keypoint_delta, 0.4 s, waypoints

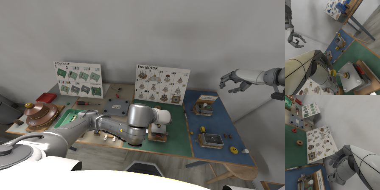R 445 354 356, 11 96 25, -59 -14 80, 24, tips 15 30 134, 25 70 135, 7 71 135, -11 44 71. L 99 497 245, 2 91 42, -100 2 -1, 11, tips 17 -32 122, 18 -70 123, 7 -48 72, -11 -45 64. Base. Head 7 49. Camera 682, 0 75 66, 100 0 0

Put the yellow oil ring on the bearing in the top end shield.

R500500500503501496497499504t500500500i500500500m500500499r500500500 L500506502511501497490502497t500497499i500503499m500501501r500500500 B501500500
